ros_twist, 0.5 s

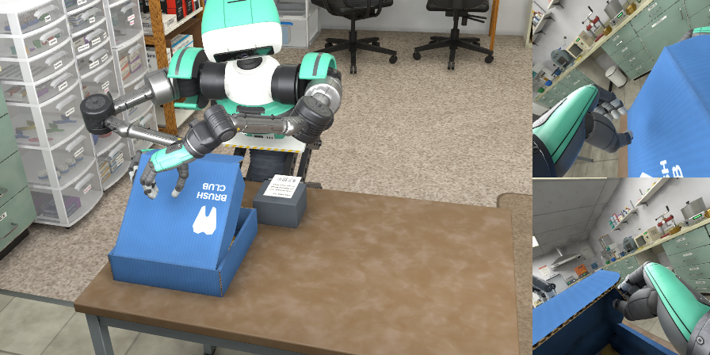R 607 -138 171, 96 21 -19, 27 -88 38, 0, tips 15 40 124, 20 56 125, 4 50 124, -13 49 120, -28 51 109. L 715 -22 213, 6 -20 -98, -25 95 -21, 30, tips 15 -24 124, 21 -69 125, 4 -69 125, -12 -70 121, -28 -72 109. Base. Camera 1814 587 926, -83 -27 -49, -29 96 -5

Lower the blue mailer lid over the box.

right_twist: {linear: {x: 0.000, y: 0.000, z: 0.000}, angular: {x: 0.00, y: 0.00, z: 0.00}}
right_gripper: {position: 0.000}
right_thumb: {thumb_x: 0.000, thumb_y: 0.000, thumb_z: 0.000}
right_index: {index_x: 0.000, index_y: 0.000, index_z: 0.000}
right_middle: {middle_x: 0.000, middle_y: 0.000, middle_z: 0.000}
right_ring: {ring_x: 0.000, ring_y: 0.000, ring_z: 0.000}
right_little: {little_x: 0.000, little_y: 0.000, little_z: 0.000}
left_twist: {linear: {x: -0.016, y: 0.000, z: -0.021}, angular: {x: 0.00, y: 0.00, z: 0.00}}
left_gripper: {position: 0.031}
left_thumb: {thumb_x: 0.000, thumb_y: 0.000, thumb_z: 0.000}
left_index: {index_x: 0.000, index_y: 0.000, index_z: 0.000}
left_middle: {middle_x: 0.000, middle_y: 0.000, middle_z: 0.000}
left_ring: {ring_x: 0.000, ring_y: 0.000, ring_z: 0.000}
left_little: {little_x: 0.000, little_y: 0.000, little_z: 0.000}
cmd_vel: {linear: {x: 0.000, y: 0.000}, angular: {z: 0.000}}
